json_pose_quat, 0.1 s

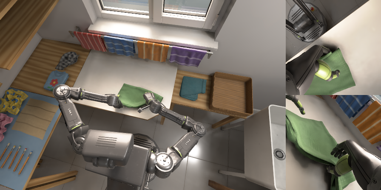R 450 -24 842, 9 12 -99, 83 54 14, 36, tips 15 21 124, 21 72 125, 4 72 125, -12 72 122, -28 74 110. L 420 199 837, 79 9 -60, 61 -1 80, 35, tips 15 -22 124, 21 -72 125, 5 -72 126, -12 -73 121, -28 -75 109. Base. Camera 80 -161 1887, 36 16 -92, 24 -97 -7
{"right": {"position": [0.450, -0.024, 0.842], "rotation": [0.012, 0.475, 0.877, 0.073], "gripper": 0.036, "thumb": [0.015, 0.021, 0.124], "index": [0.021, 0.072, 0.125], "middle": [0.004, 0.072, 0.125], "ring": [-0.012, 0.072, 0.122], "little": [-0.028, 0.074, 0.110]}, "left": {"position": [0.420, 0.199, 0.837], "rotation": [0.285, 0.623, 0.643, 0.343], "gripper": 0.035, "thumb": [0.015, -0.022, 0.124], "index": [0.021, -0.072, 0.125], "middle": [0.005, -0.072, 0.126], "ring": [-0.012, -0.073, 0.121], "little": [-0.028, -0.075, 0.109]}, "base": [0.000, 0.000, 0.000]}

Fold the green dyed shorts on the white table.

{"right": {"position": [0.437, -0.030, 0.842], "rotation": [-0.015, 0.476, 0.878, 0.058], "little": [-0.028, 0.073, 0.109]}, "left": {"position": [0.404, 0.202, 0.837], "rotation": [0.284, 0.623, 0.643, 0.343], "thumb": [0.015, -0.021, 0.124]}}
